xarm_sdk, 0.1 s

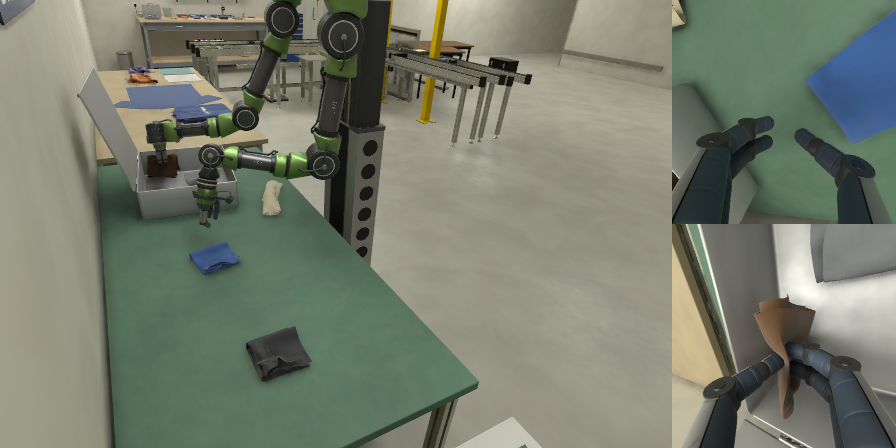R 534 -519 107, -5 -47 -88, 9 88 -47, 0, tips 0 -8 142, 12 9 145, -12 10 145. L 471 76 97, -7 -33 -94, 57 76 -31, 23, tips 0 20 146, 12 -19 147, -12 -19 147. Base. Camera 689 1330 817, -42 -75 -51, -88 47 4
right.set_servo_cartesian([534.2, -519.5, 106.8, -151.9, -0.1, 173.9])
right.set_gripper_position(0)
right.move_thumb(0.0, -7.7, 142.2)
right.move_index(11.5, 8.6, 144.6)
right.move_middle(-11.5, 10.0, 144.9)
left.set_servo_cartesian([471.0, 75.6, 97.2, -161.9, 7.9, 146.0])
left.set_gripper_position(152)
left.move_thumb(0.0, 20.4, 145.6)
left.move_index(11.5, -19.3, 147.0)
left.move_middle(-11.5, -19.2, 146.6)
base.move(0.0, 0.0, 0.0)

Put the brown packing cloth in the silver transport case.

right.set_servo_cartesian([536.1, -503.0, 92.7, -151.9, -0.1, 173.9])
right.move_thumb(0.0, 4.7, 135.5)
right.move_index(11.5, -2.9, 139.6)
right.move_middle(-11.5, -2.0, 139.8)
left.set_gripper_position(150)
left.move_thumb(0.0, 20.3, 145.6)
left.move_middle(-11.5, -19.7, 146.3)
